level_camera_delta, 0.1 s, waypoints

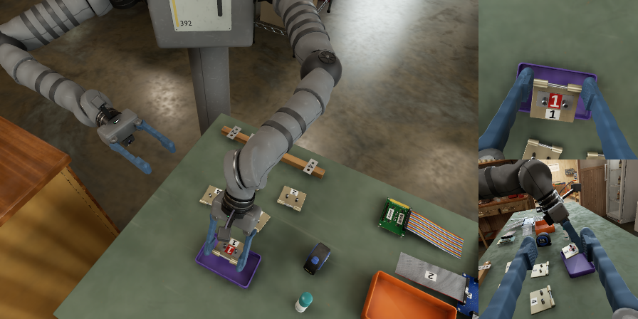R -196 608 444, 78 0 -63, -63 -1 -78, 63. L -36 742 250, -19 91 -38, -89 0 45, 69. Camera 826, 0 81 58, 100 0 0

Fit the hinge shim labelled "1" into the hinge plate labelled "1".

R500500500501500500500 L500515500501498500485
